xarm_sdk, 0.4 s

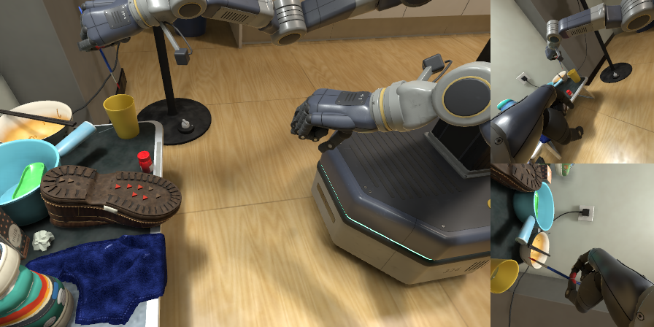R 797 -188 514, 54 -62 -57, 81 57 14, 0, tips 18 37 105, 20 52 108, 7 45 63, -10 43 56, -22 42 51. L 407 104 460, 19 -25 -95, -75 59 -30, 26, tips 15 -19 124, 15 -76 126, 6 -44 74, -10 -40 66, -22 -39 59. Camera 603 472 794, -15 -68 -71, -98 18 3
right.set_servo_cartesian([797.4, -187.9, 514.3, 166.6, 54.4, 114.3])
right.set_gripper_position(0)
right.move_thumb(17.7, 37.4, 105.4)
right.move_index(19.8, 51.7, 108.0)
right.move_middle(6.6, 44.5, 63.0)
right.move_ring(-9.9, 43.2, 55.9)
right.move_little(-21.8, 42.2, 51.0)
left.set_servo_cartesian([406.9, 104.0, 459.7, -162.5, -4.3, -129.5])
left.set_gripper_position(231)
left.move_thumb(15.1, -18.6, 124.5)
left.move_index(14.7, -75.7, 125.8)
left.move_middle(6.4, -43.7, 74.2)
left.move_ring(-9.9, -40.1, 65.7)
left.move_little(-21.6, -39.3, 59.4)

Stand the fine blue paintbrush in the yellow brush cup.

right.set_servo_cartesian([807.2, -228.6, 516.7, 167.3, 68.8, 119.2])
right.set_gripper_position(5)
right.move_thumb(17.8, 41.5, 103.4)
right.move_index(20.4, 46.5, 104.8)
right.move_middle(6.6, 44.6, 63.7)
right.move_ring(-10.0, 43.4, 55.6)
right.move_little(-21.5, 42.2, 51.1)
left.set_gripper_position(232)
left.move_thumb(15.1, -18.7, 124.5)
left.move_index(15.5, -75.7, 125.9)
left.move_middle(6.4, -43.7, 74.3)
left.move_ring(-9.9, -39.8, 66.1)
left.move_little(-20.7, -38.6, 59.4)
